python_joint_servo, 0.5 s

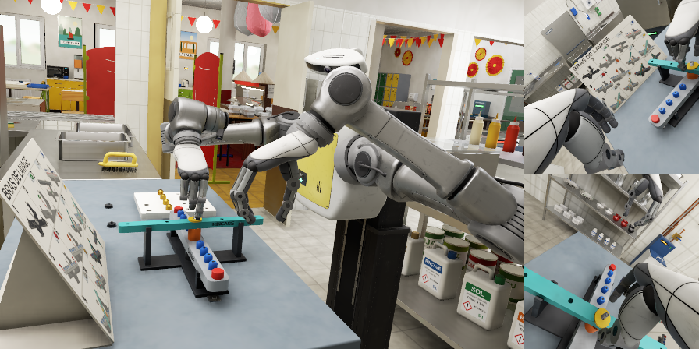R joints 79 25 -55 112 80 -72 14, 511 157 132, 0 0 -100, 8 100 0, 30, tips 13 18 134, 17 82 136, 7 47 75, -11 46 65. L joints 2 86 32 130 92 -85 26, 467 451 220, 0 0 -100, -97 26 0, 36, tips 14 -24 134, 25 -77 135, 7 -77 135, -11 -77 131. Torso joints 647. Base. Camera 742 1064 440, -38 -90 -23, -92 37 9
right.servo_j([1.383, 0.443, -0.966, 1.949, 1.394, -1.251, 0.241])
right.gripper.move(0.030)
right.move_thumb(0.013, 0.018, 0.134)
right.move_index(0.017, 0.082, 0.136)
right.move_middle(0.007, 0.047, 0.075)
right.move_ring(-0.011, 0.046, 0.065)
left.servo_j([0.033, 1.498, 0.556, 2.275, 1.613, -1.484, 0.456])
left.gripper.move(0.036)
left.move_thumb(0.014, -0.024, 0.134)
left.move_index(0.025, -0.077, 0.135)
left.move_middle(0.007, -0.077, 0.135)
left.move_ring(-0.011, -0.077, 0.131)
torso.move(0.647)
base.move(0.000, 0.000, 0.000)

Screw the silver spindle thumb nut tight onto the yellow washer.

right.servo_j([1.413, 0.447, -0.941, 1.939, 1.429, -1.270, 0.244])
right.gripper.move(0.036)
right.move_thumb(0.013, 0.015, 0.134)
right.move_index(0.017, 0.087, 0.136)
right.move_middle(0.007, 0.047, 0.080)
right.move_ring(-0.011, 0.044, 0.071)
left.gripper.move(0.037)
left.move_thumb(0.014, -0.024, 0.133)
left.move_middle(0.007, -0.076, 0.135)
left.move_ring(-0.011, -0.077, 0.132)
